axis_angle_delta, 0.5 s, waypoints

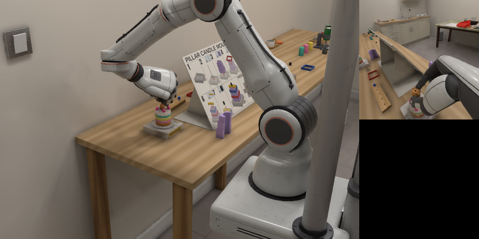R 586 -272 150, 27 -56 -79, -89 -46 2, 10, tips 22 44 177, 22 87 178, 9 63 95, -14 59 86, -30 57 78. Base. Camera -162 971 744, 43 -79 -43, -88 -48 0

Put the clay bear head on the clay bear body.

position: 0.1 0.0 -1.7; rotation: -0.94 0.01 0.34 0.3; gripper: 0.0; thumb: 0.0 0.3 -0.1; index: 0.0 -0.4 -0.1; middle: 0.0 0.0 0.0; ring: 0.0 0.0 -0.1; little: 0.1 0.0 0.0
base: 0.0 0.0 0.0
